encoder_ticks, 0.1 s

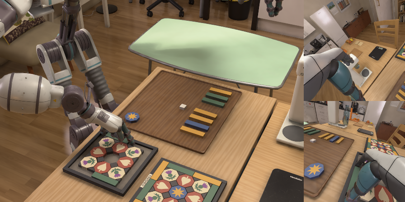R joints 63 70 -71 125 45 -36 50, 532 -183 32, -11 30 -95, 93 36 0, 77, tips 21 -7 154, 21 126 154, 9 54 91. L joints 93 49 -31 106 58 -106 33, 741 325 499, 0 0 -100, -100 0 0, 119, tips 22 14 152, 30 -130 154, 6 -130 154. Torso joints 464. Camera 1594 -889 1135, -62 52 -59, 65 76 -1
2764,2840,1245,3475,2557,1634,2618,77,21,-7,154,21,126,154,9,54,91,3109,2600,1696,3250,2708,847,2428,119,22,14,152,30,-130,154,6,-130,154,464

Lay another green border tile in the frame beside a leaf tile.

2764,2841,1245,3476,2557,1633,2619,81,22,-11,153,21,125,154,9,54,93,3109,2600,1696,3250,2708,846,2428,119,22,14,152,30,-130,154,6,-130,154,464
